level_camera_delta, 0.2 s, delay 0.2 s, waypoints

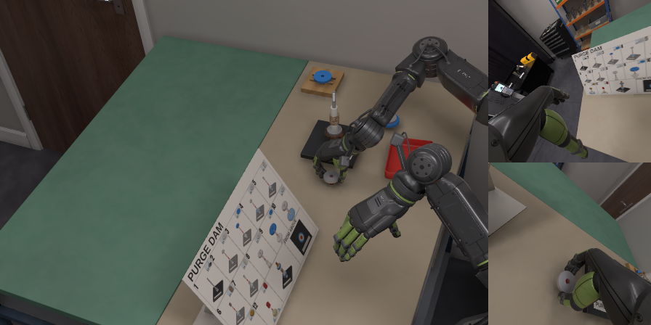R 97 1430 1361, 0 100 0, -84 1 54, 41, tips 15 16 124, 24 72 126, 6 72 125, -10 43 56, -22 42 51. L 131 1095 860, 0 100 0, 98 0 21, 96, tips 15 12 123, 21 -106 124, 4 -106 125, -13 -107 122, -28 -104 102. Base. Camera 1459, -7 70 71, 99 10 0

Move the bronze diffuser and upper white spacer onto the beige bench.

R500470500500501500525t500490500i500515500m500515500r500498505l500498505 L500500500500500500500 B500500499
